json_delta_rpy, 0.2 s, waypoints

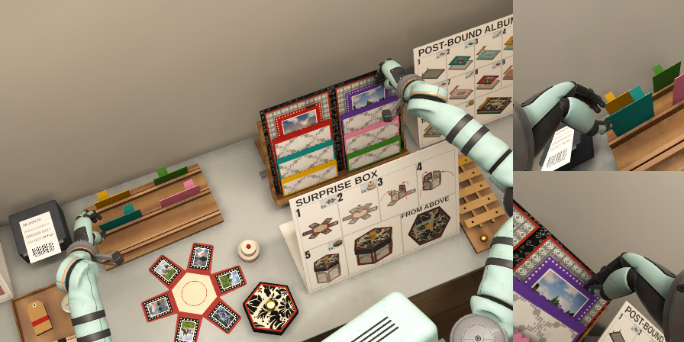R 723 -361 274, 35 1 -94, 94 -6 35, 0, tips 12 33 104, 20 42 106, 5 43 105. L 679 376 145, 30 -33 -89, -95 -8 -29, 25, tips 13 -21 104, 20 -58 105, 5 -58 106. Base. Camera 11 247 1676, 39 -16 -91, -38 -93 0

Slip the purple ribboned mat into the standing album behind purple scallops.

{"right": {"position": {"x": 0.2, "y": 0.0, "z": 0.3}, "rotation": {"roll": 0.0, "pitch": 0.1, "yaw": 0.0}, "thumb": {"thumb_x": 1.4, "thumb_y": 10.8, "thumb_z": -4.0}, "index": {"index_x": -1.6, "index_y": -5.3, "index_z": -2.2}, "middle": {"middle_x": -0.6, "middle_y": -5.1, "middle_z": -2.7}}, "left": {"position": {"x": 2.0, "y": -0.7, "z": -2.7}, "grip": 0.28, "thumb": {"thumb_x": 0.0, "thumb_y": -3.0, "thumb_z": 0.0}, "index": {"index_x": 0.0, "index_y": 2.5, "index_z": 0.0}, "middle": {"middle_x": 0.0, "middle_y": 3.0, "middle_z": -0.5}}}
